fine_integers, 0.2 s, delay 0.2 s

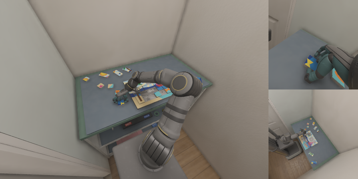R 400 51 15, -25 21 -95, 25 96 14, 29, tips 13 10 91, 13 69 91, 5 36 62. Base. Camera 11 126 584, 61 -28 -74, -41 -91 0
39967,5111,1506,-3311,-28349,-2574,2937,1270,1048,9073,1326,6867,9119,536,3623,6197,0,0,0

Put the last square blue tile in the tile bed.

39948,5179,1330,-3304,-28356,-2565,2202,1370,1548,9073,1326,6367,9119,537,3623,6208,7,3,0
